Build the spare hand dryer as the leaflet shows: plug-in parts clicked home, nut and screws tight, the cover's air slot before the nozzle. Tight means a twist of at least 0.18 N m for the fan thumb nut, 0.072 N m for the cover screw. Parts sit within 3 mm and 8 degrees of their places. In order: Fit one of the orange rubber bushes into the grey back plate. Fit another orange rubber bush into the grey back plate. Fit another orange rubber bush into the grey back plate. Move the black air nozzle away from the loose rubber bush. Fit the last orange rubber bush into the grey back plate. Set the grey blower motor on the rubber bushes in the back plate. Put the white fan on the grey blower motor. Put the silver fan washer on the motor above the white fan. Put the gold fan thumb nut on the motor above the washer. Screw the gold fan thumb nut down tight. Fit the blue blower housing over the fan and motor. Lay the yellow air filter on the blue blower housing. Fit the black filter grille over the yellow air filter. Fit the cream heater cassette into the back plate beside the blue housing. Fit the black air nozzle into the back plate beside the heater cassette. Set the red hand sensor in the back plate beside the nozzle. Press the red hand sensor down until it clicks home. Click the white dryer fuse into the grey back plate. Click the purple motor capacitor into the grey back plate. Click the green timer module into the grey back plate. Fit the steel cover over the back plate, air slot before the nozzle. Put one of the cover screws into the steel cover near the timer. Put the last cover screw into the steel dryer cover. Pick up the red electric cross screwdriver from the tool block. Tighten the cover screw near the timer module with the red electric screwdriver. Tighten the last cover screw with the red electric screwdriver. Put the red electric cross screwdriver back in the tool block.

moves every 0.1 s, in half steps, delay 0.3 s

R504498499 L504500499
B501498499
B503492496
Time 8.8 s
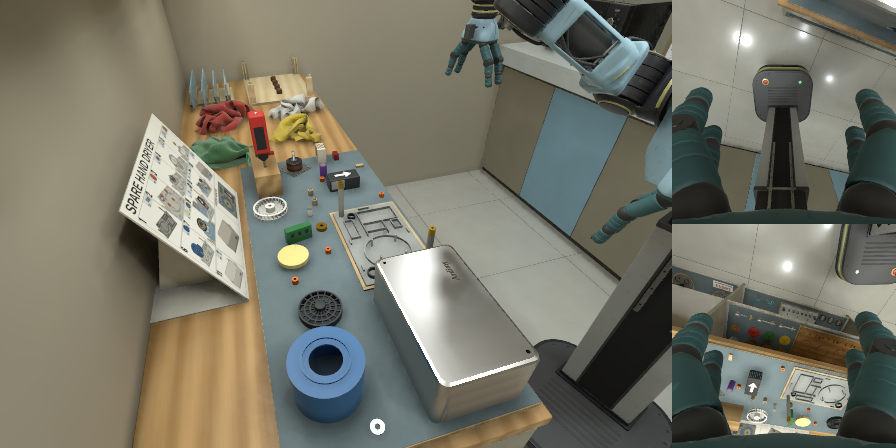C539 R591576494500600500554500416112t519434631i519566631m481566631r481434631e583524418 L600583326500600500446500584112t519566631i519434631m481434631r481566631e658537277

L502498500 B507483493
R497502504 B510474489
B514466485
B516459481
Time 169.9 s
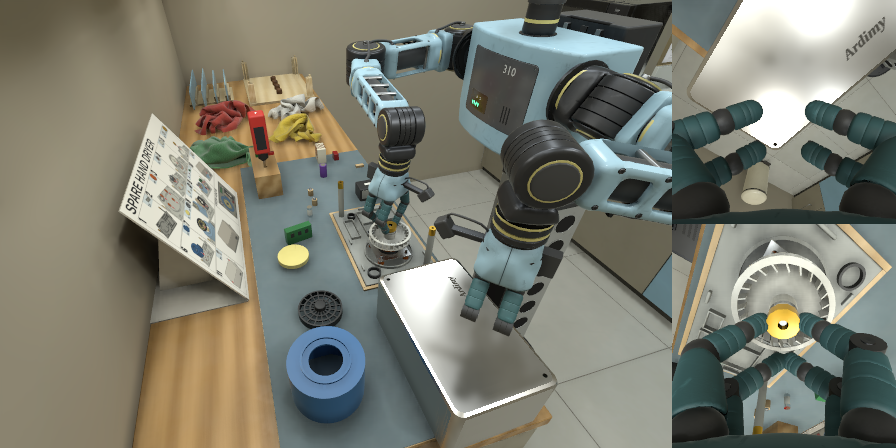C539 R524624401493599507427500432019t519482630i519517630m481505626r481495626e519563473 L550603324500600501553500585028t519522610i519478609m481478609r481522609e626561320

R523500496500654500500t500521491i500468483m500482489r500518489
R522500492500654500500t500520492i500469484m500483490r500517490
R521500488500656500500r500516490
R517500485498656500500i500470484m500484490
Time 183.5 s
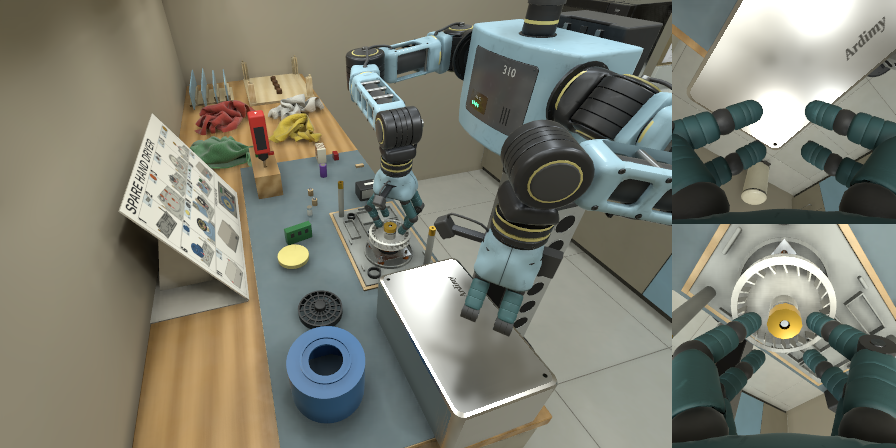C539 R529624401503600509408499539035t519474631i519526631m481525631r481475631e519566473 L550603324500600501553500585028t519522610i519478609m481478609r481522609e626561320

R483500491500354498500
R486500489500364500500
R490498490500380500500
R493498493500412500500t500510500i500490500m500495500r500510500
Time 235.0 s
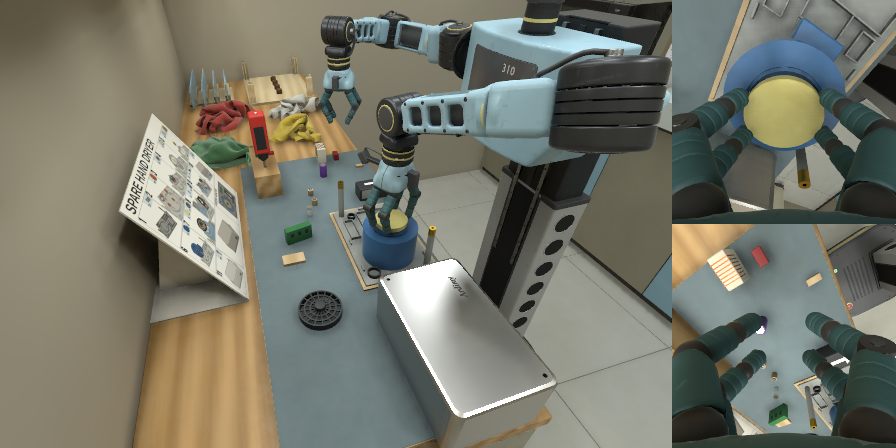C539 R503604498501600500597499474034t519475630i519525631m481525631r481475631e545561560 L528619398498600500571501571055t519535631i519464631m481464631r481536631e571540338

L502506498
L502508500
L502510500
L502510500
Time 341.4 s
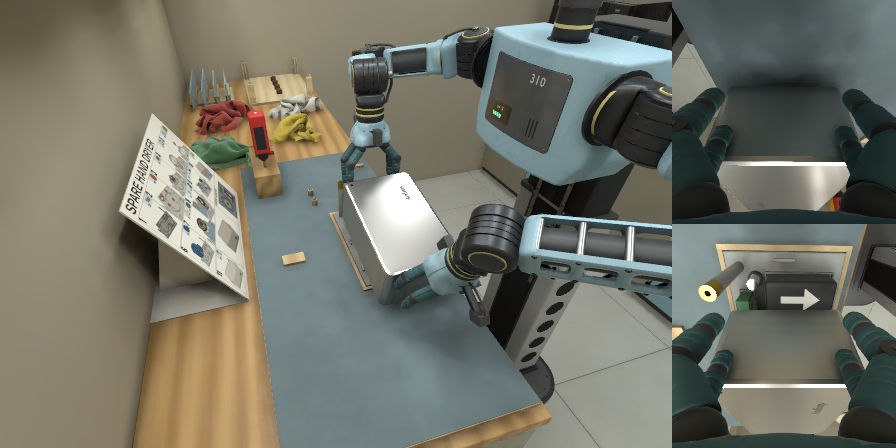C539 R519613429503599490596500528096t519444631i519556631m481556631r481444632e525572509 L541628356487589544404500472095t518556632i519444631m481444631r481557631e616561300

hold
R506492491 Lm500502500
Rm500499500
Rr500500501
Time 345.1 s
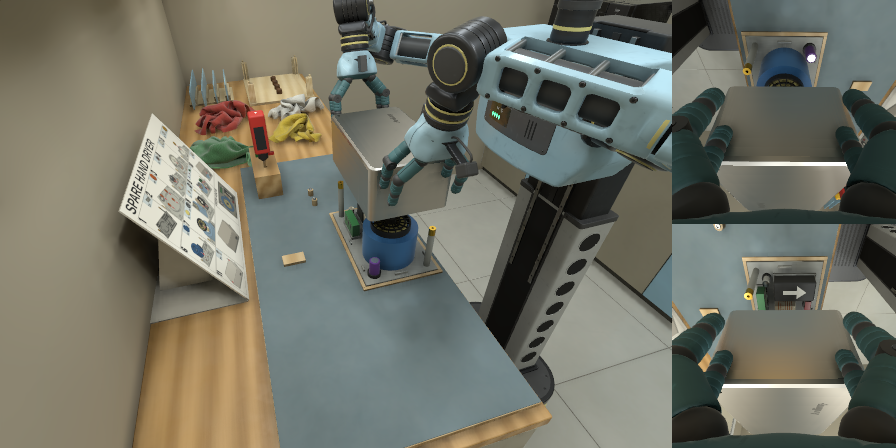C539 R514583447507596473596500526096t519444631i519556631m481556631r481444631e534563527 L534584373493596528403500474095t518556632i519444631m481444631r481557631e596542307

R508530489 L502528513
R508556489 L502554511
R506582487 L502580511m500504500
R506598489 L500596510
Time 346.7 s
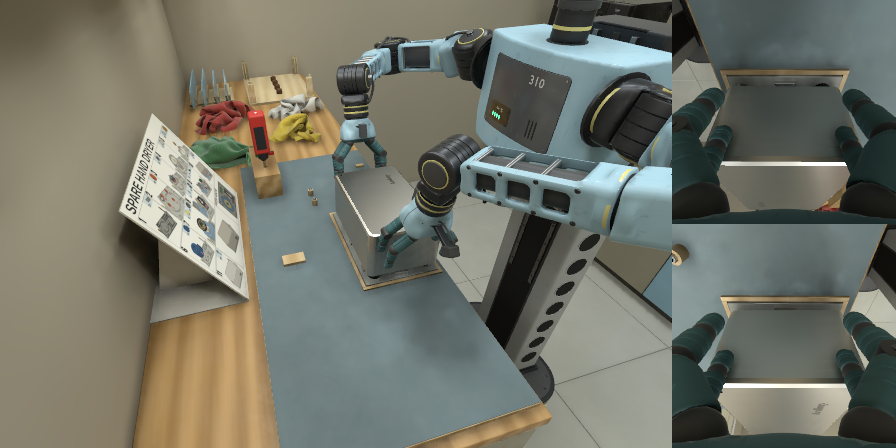C539 R514621448506595471596502526096t519444631i519556631m481557631r481445631e542573534 L535620373491596527404498474095t518556632i519444631m481444631r481556631e593553305

Rr500499500
L502500513
R506500487498498500500 L500502510
R506502487 L500506510
R506504487 L500506510
R506502487 L500504510
R505500485 L499500508m500505501r500495501
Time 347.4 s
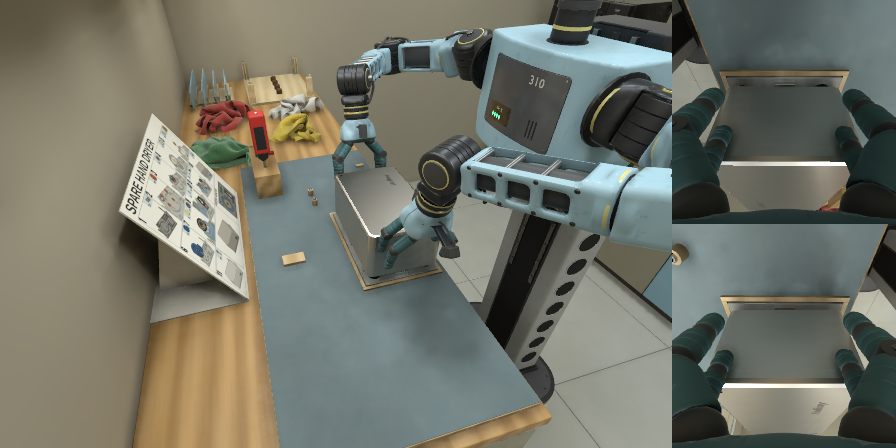C539 R514621448506595471596502526096t519444631i519556631m481556631r481444631e542573534 L535621373491596526404498474095t518556632i519444631m481444631r481556631e593553305

R503500482498500500500 L497500506
R503500482m500500499 L497502506504500501500
R505502485500500498500 L497506507
R506504487 L498508510506500499500
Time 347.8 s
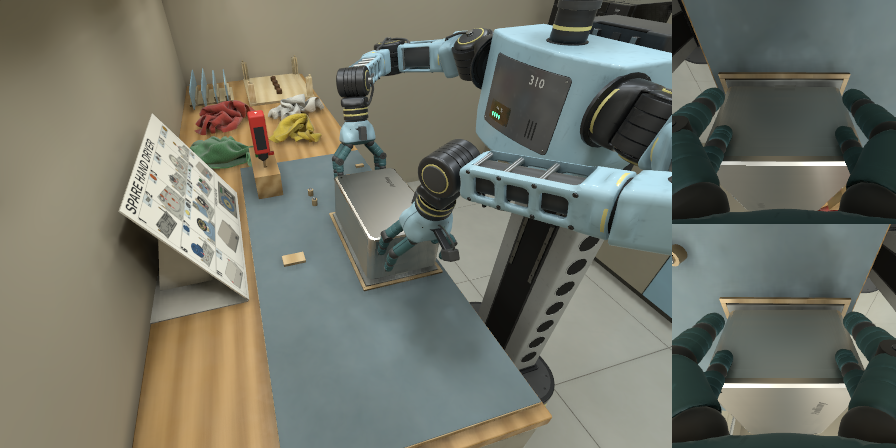C539 R514622447506596471596502527096t519444631i519556631m481556631r481444631e542574533 L535622373491596526404498473095t518556632i519444631m481444631r481556631e593554305

R506504487 L500510512
R506504489r500500499 L500508512
R506502489m500500501
hold
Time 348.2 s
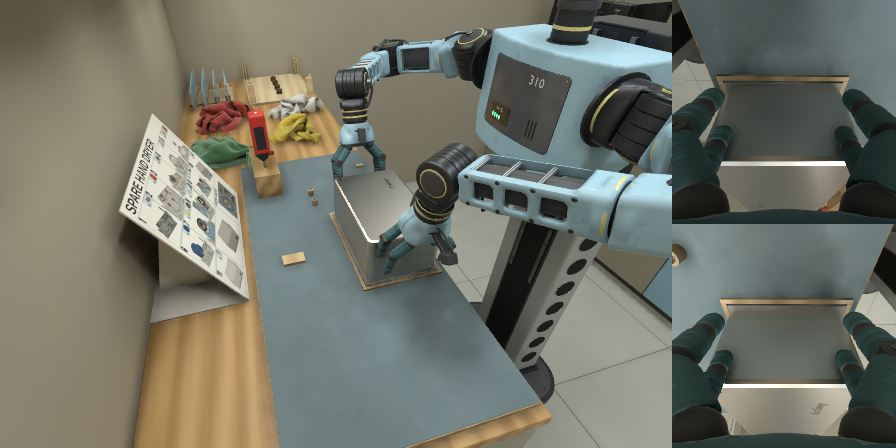C539 R514623447506596472596501527096t519444631i519556631m481556630r481444631e541574532 L534623372491596527404499473095t518556632i519444631m481444631r481556631e593555305

Rm500499501 L500500510
hold
hold
Rr500500501
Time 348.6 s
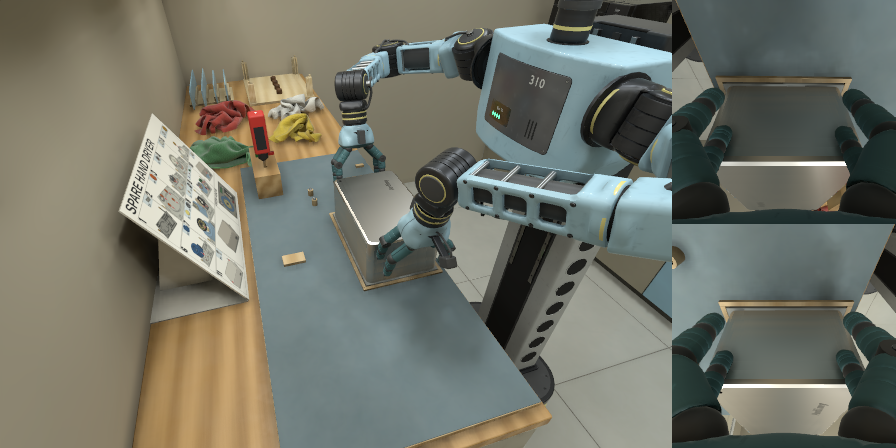C539 R514624447507596473596501527096t519444631i519556631m481557631r481444631e541575532 L534624373492596528404500473095t518556632i519444631m481444631r481556631e593555305

hold
R505500495 L501500504
R504500503498500500500r500499500 L505500495
R500500512m500498501 L506500487500500500500
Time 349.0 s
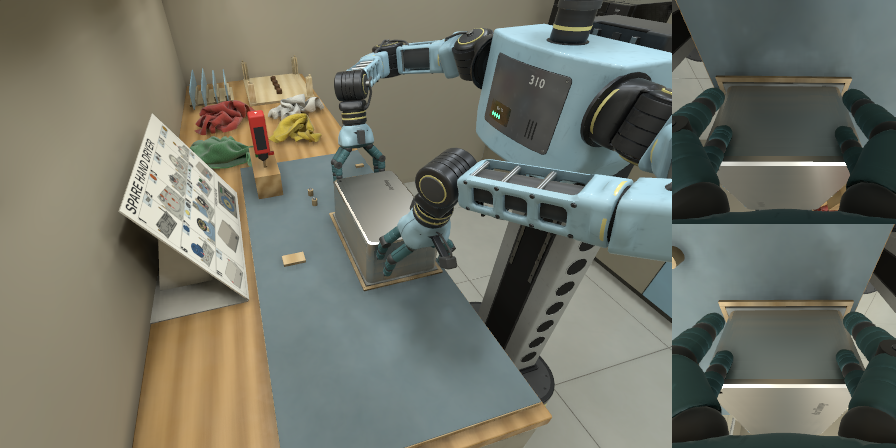C539 R514624447507596472596501527096t519444631i519556631m481557631r481444631e541575532 L535624373492596528404500473095t518556632i519444631m481444631r481556631e593555305

R498500520 L508500477r500496500
R496500520m500499500 L508498477m500500501r500500499
Rm500501500 Lm500497499r500503499
R501498506 Lm500496499
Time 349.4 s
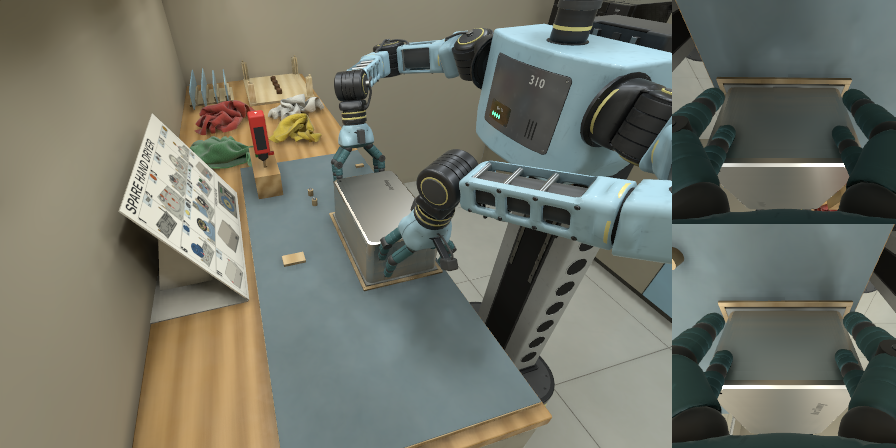C539 R514624448507596472596501527096t519444631i519556631m481555631r481444631e542575532 L535624372492595529404500473095t518556632i519444631m481447632r481553632e594555305

Lr500503500
Rr500501500
hold
hold
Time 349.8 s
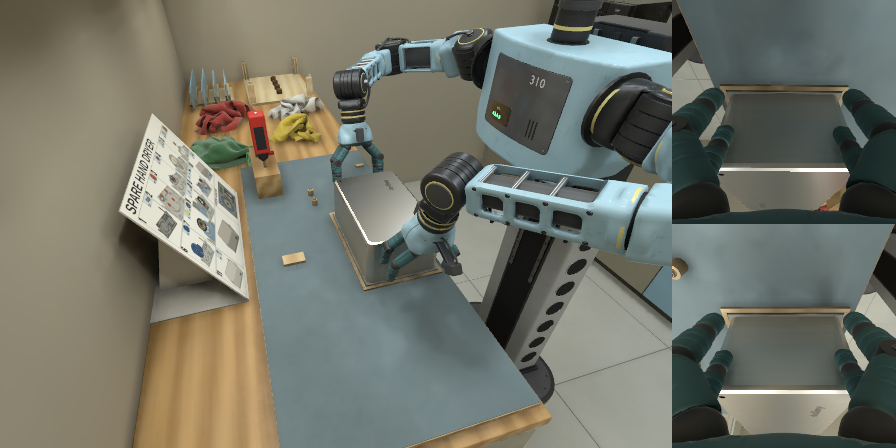C539 R513624450507596472596501527096t519444631i519556631m481556632r481443631e543574534 L536624369492595529404500473095t518556632i519444631m481445631r481554631e597556304

hold
R502500498 L502500498
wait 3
R502482500
R502464500
R502454500
R502458500
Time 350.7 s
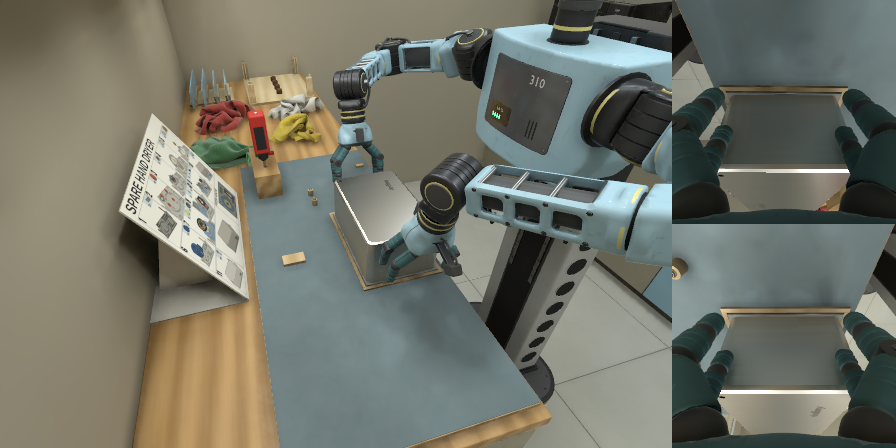C539 R513624450507596472596501527096t519444631i519556631m481556632r481444631e543574534 L536624369492595529404500473095t518556632i519444631m481444631r481556631e597556304

R504472501
hold
R502494500
hold
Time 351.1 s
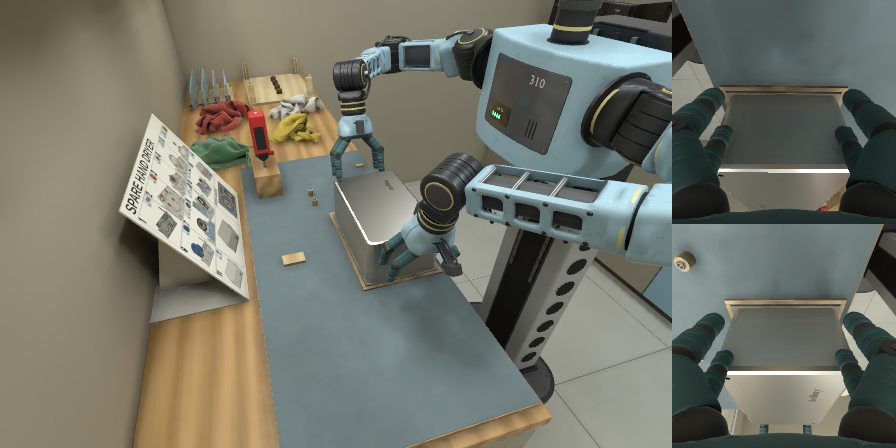C539 R513618450507596472596501526096t519444631i519556631m481556632r481444631e543572534 L536624369492595529404500473095t518556632i519444631m481444631r481556631e597556304

hold
hold
Rm500501500r500499500
Rt500497500i500503500m500503500r500496500
Rt500493500i500507500m500507500r500493500
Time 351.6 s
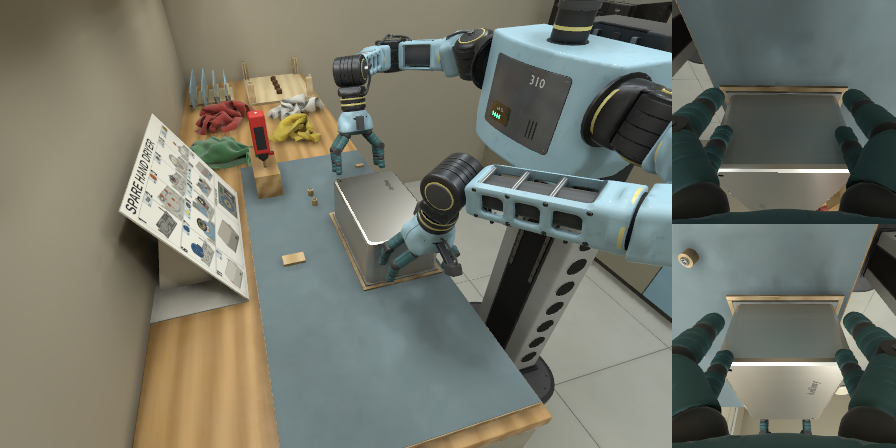C539 R513616450507596472596501527096t519444631i519556631m481556632r481444631e542572534 L536624369492595529404500473095t518556632i519444631m481444631r481556631e597556304

Rt500492500i500509500m500508500r500492500
Rt500493500i500507500m500507500r500493500
hold
Rt500499500
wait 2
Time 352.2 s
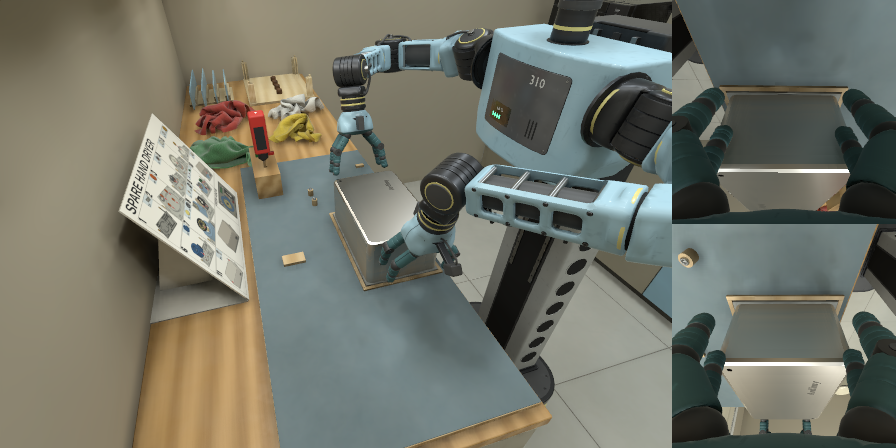C539 R513616450507596472596501527112t519435631i519565631m481564631r481436631e542572534 L536624369492595529404500473095t518556632i519444631m481444631r481556631e597556304

R502490500t500512500i500487500m500488500r500512500 L502472500
R500484500500498500500 L505444497
R496482501502494500500t500511500i500489500r500511500 L511414476496500499500
R489486504502488500500t500511500i500489500m500491499r500511500 L519402451491500496500
R485490505506484501500t500511497i500489497m500490499r500511499 L530412418485500495500
R480494507506480501500t500511493i500489494m500490498r500511495 L538430393479500492500
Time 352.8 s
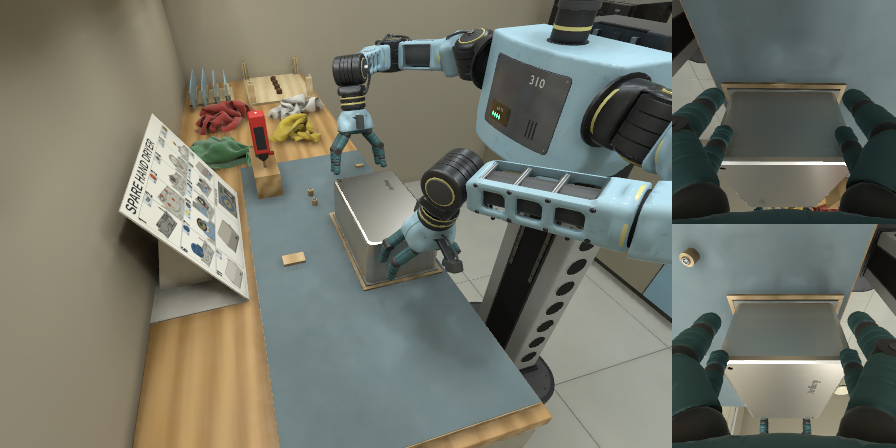C539 R513615450507596472596501527097t519444632i519557632m481558632r481442632e542572534 L535621369492595529404499473095t518556632i519444631m481444631r481556631e597555304

R478498508507478503500t500514484i500487486m500489490r500512488 L546454374475500491500
R476502508507478503500t500515484i500484484m500485485r500517483 L549470367473500491500
R476504508507478503500t500512487i500487486m500485484r500514485 L550484365473500491500
R476504508507478503500t500509492i500490490m500488487r500511489 L549492371473500491500
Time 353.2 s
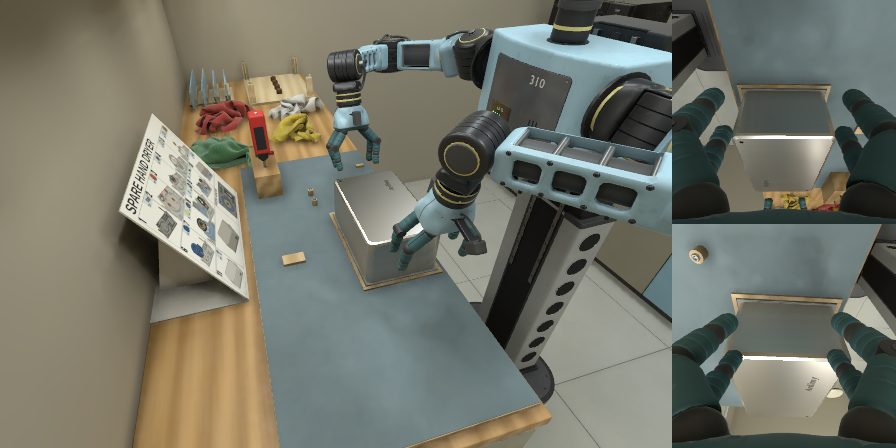C539 R511614451509596474594500534071t519457628i519544629m481547631r481455630e540572532 L539607358493597522404499473095t518556632i519444631m481444631r481556631e606553302

R476506508507478505500t500508496i500492494m500491491r500508493 L541498390477500492500
R476506510507478505500t500509498i500492496m500492494r500508496 L532502414481500492500
R476508510507478505500t500504499i500491498m500492497r500509498 L520502447
R476508510505476505500t500504498i500499498m500498498r500501498
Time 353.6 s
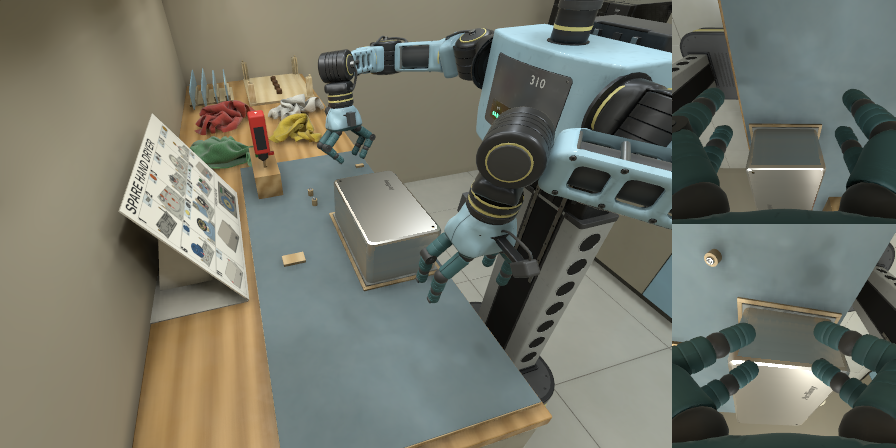C539 R507614452511597479589500546038t519474611i519528613m481530615r481472613e538573529 L546603336497600509404499473095t518556632i519444631m481444631r481556631e618555300

R476510510505476505500t500509496i500491494m500490494r500509494
R476510510505478505500t500502499i500497498m500497498r500504498
R476512510507478505500t500504498i500490496m500491496r500510496
R478512510507478505500t500497502i500501503m500500503r500499503
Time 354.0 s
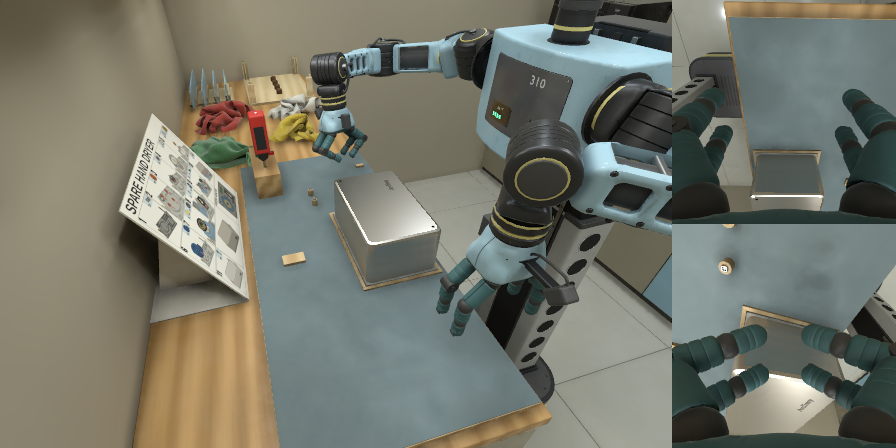C539 R502615453511598485582500557022t519481609i519520609m481521609r481480609e536573527 L550603325500600501404500473095t518556632i519444631m481444631r481556631e623557300

R478514508507478507500
R478516508505478507500r500496503
R476518510505478507500e492496490
R476518510505478507500
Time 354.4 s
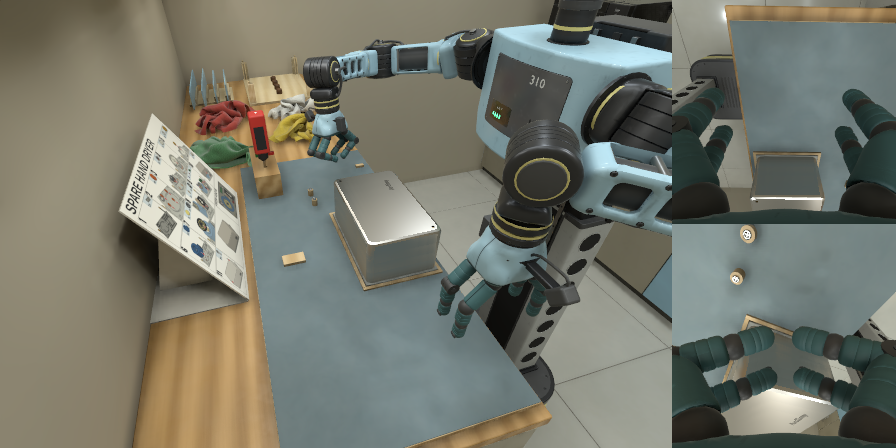C539 R498618455510599489574500567011t519486607i519513606m481515606r481487606e534574524 L550603325500600501404500473095t518556632i519444631m481444631r481556631e623557300

R476520510505476507500
R476522510505476507500
R478526510505478507500
R476530510505478507500
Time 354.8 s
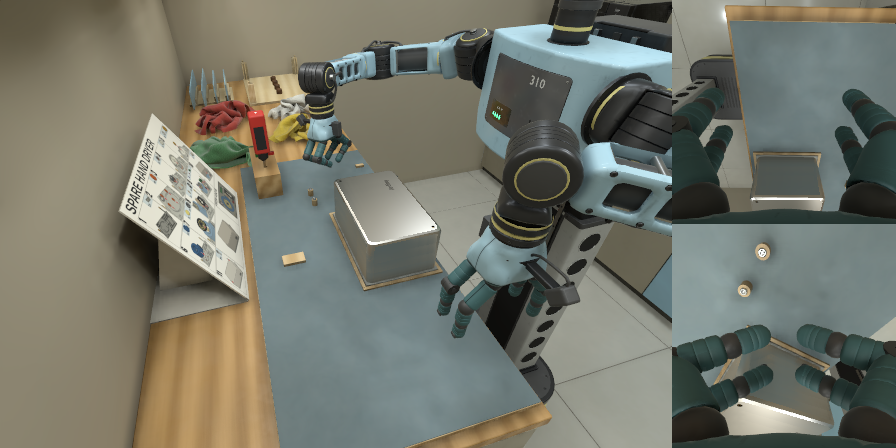C539 R494620456508599493565500576017t519483609i519517609m481517609r481483609e533573523 L550604325500600501404500473095t518556632i519444631m481444631r481556631e623557300

R478536508505478507500
R476540508502478509500
R480546508502480509500
R484550509503482507500
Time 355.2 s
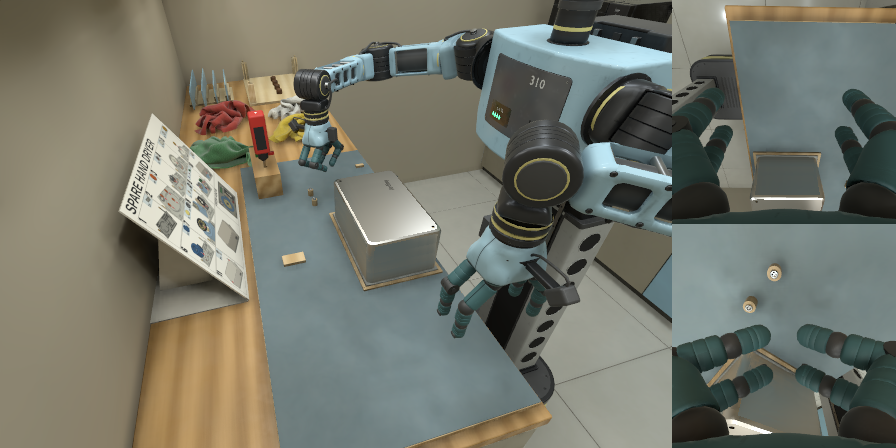C539 R490625458505600497555500583017t519483609i519517609m481517609r481483609e532574522 L550603325500600501404500473095t518556632i519444631m481444631r481556631e623557300

R489548506
R493544505501492504500
R498536502
R500526502500498502500
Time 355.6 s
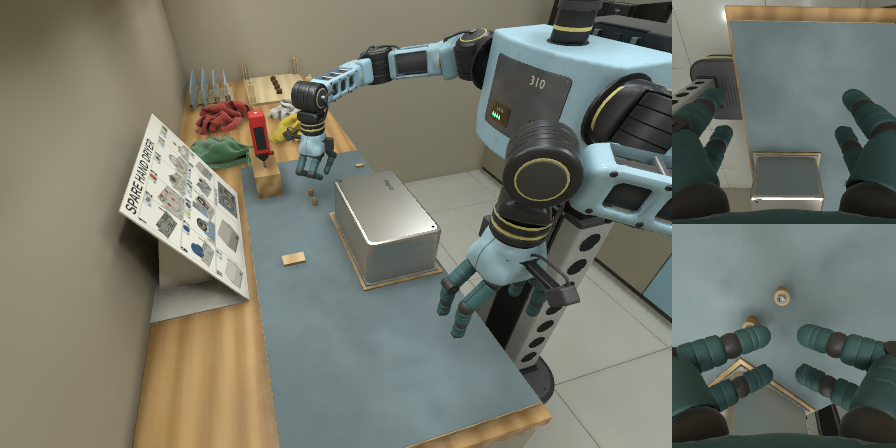C539 R486633459502600500544500590017t519483609i519517609m481517609r481483609e532577520 L550603325500600501404500473095t518556632i519444631m481444631r481556631e623557300

R502516500
hold
hold
hold
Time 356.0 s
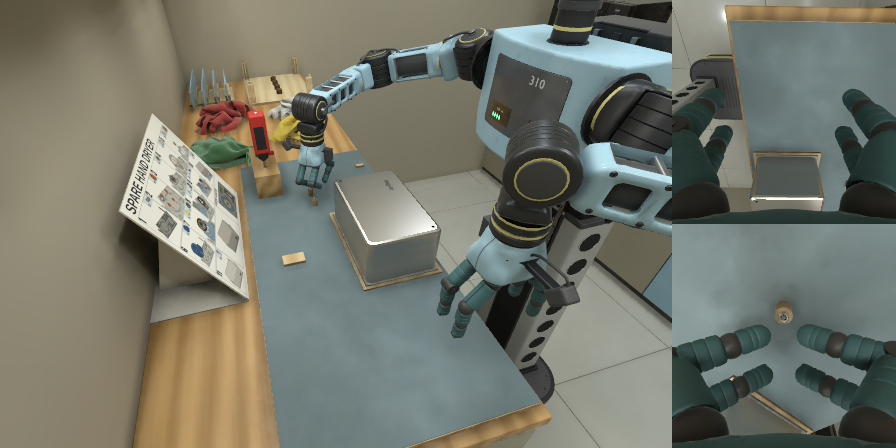C539 R485638459501600500542500591017t519483609i519517609m481517609r481483609e532578520 L550603325500600501404500473095t518556632i519444631m481444631r481556631e623557300

hold
R500506502
R500514502500500502500
R500520502
R500520502
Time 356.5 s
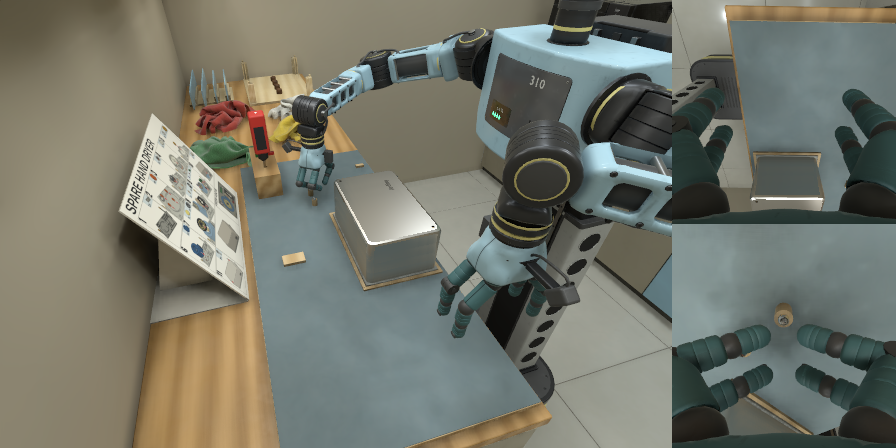C539 R485639459501600500542500591017t519483609i519517609m481517609r481483609e532579520 L550603325500600501404500473095t518556632i519444631m481444631r481556631e623557300

hold
hold
hold
Rt500505500i500495500m500495500r500505500
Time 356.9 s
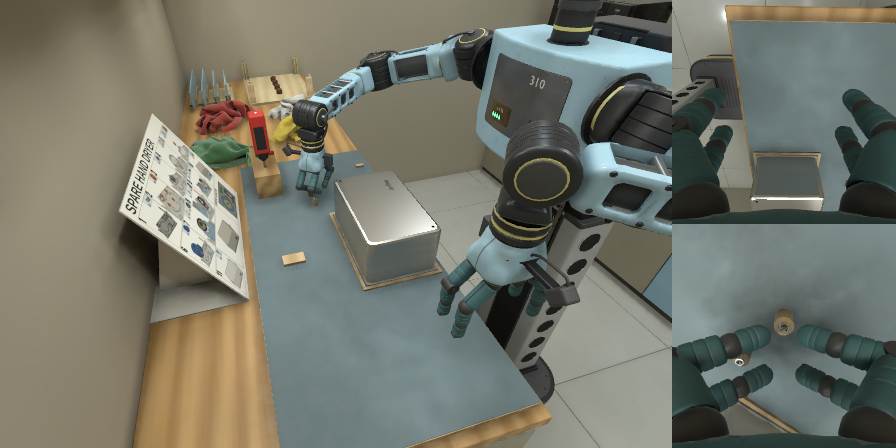C539 R484643459500600500542500591017t519483609i519517609m481517609r481483609e532580520 L550603325500600501404500473095t518556632i519444631m481444631r481556631e623557300

hold
R502500500t500505500i500495500m500495500r500505500
Rt500505500i500495500m500495500r500505500
Rt500505500i500495500m500495500r500505500
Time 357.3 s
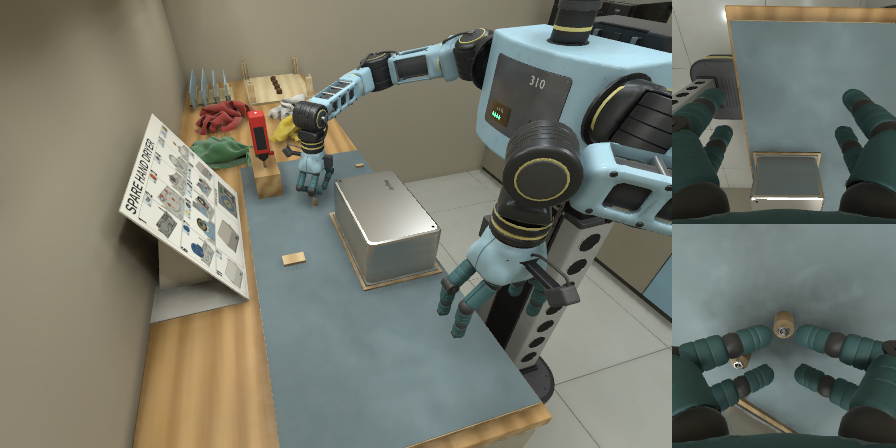C539 R484643459500600500542500591013t519486609i519515609m481515609r481485609e532580520 L550603325500600501404500473095t518556632i519444631m481444631r481556631e623557300

Rt500505500i500495500m500495500r500505500
Rt500505500i500495500m500495500r500505500
Rt500500499i500499499m500499499r500501499
Rt500501498i500497497m500498498r500502498
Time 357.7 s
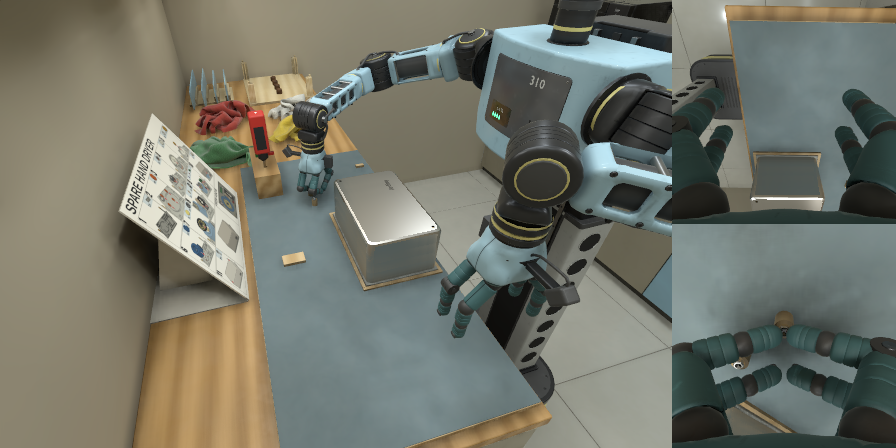C539 R484643459500600500542500591001t519492609i519509609m481509609r481491609e532580519 L550603325500600501404500473095t518556632i519444631m481444631r481556631e623557300

Rt500503497i500495495m500496496r500504496
Ri500495496m500496496r500504496
Ri500494497m500495497r500505497
Ri500494496m500496497r500504497
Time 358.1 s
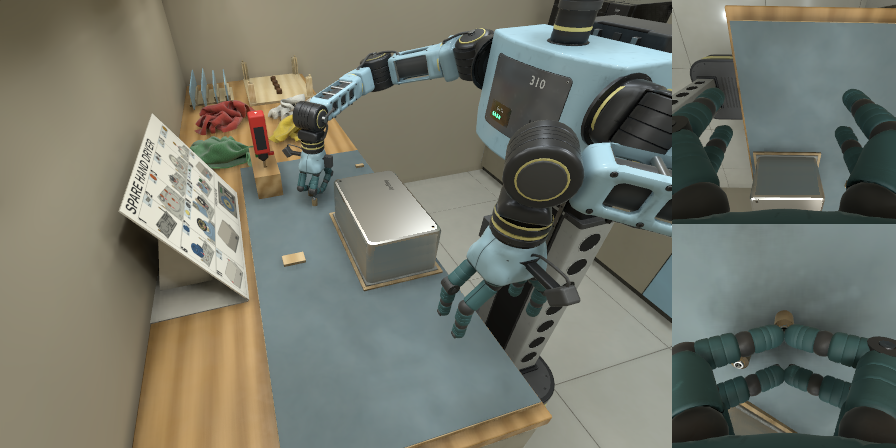C539 R485643459500600500542500591000t519492609i519508609m481507609r481493609e532580519 L550604325500600501404500473095t518556632i519444631m481444631r481556631e623557300

R502494500
R502482500t500504497
R502470500
R502462502
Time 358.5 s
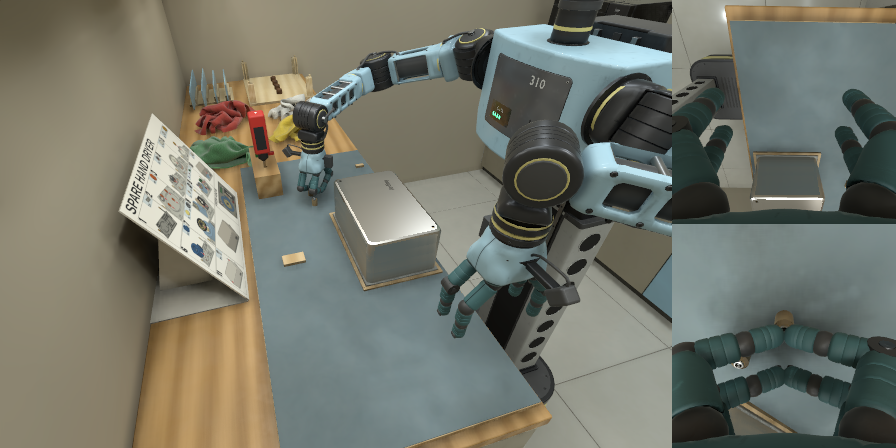C539 R485643459500600500542500591000t519493609i519508609m481506608r481494608e532580519 L550603325500600501404500473095t518556632i519444631m481444631r481556631e623557300

R504446499
R510424492
R521402475
R534390458
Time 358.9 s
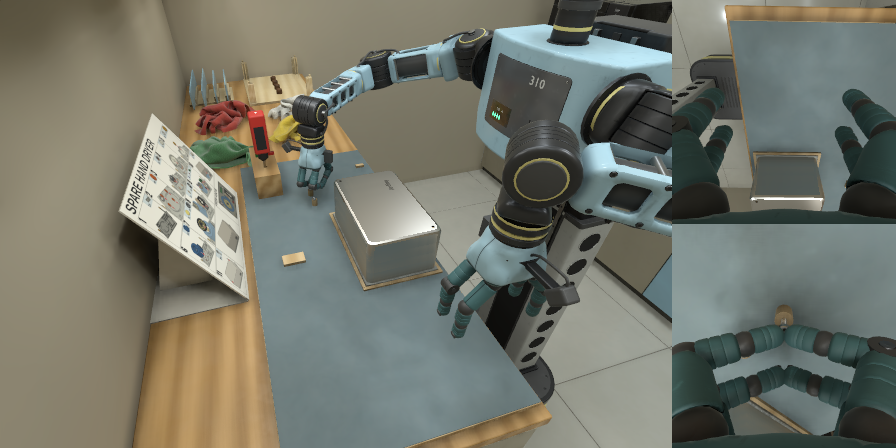C539 R485639459500600500542500591000t519493609i519508609m481506608r481494608e532579520 L550603325500600501404500473095t518556632i519444631m481444631r481556631e623557300

R551392434
R566404417
R575426402 L502500500
R583450393
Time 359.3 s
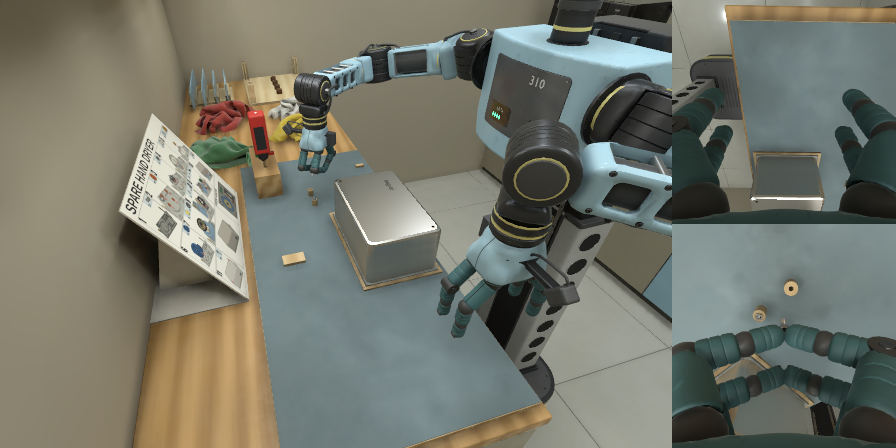C539 R488624455499600500542501591000t519493608i519508609m481506608r481494608e531575520 L550603325500600501404500473095t518556632i519444631m481444631r481556631e623557300

R577476402
R561500424
R541512453
hold
